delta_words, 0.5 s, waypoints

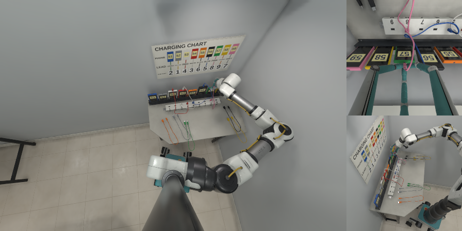R 333 916 614, -8 88 47, -92 -24 30, 2, tips 0 -8 199, 9 7 199, -2 1 197. Base. Camera 1080, -1 93 36, 100 1 0

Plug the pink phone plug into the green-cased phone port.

R left 3 up 5 away 14 tipnear 14 tipright 2 close 2t500511496i485489493m509495496 B500500500
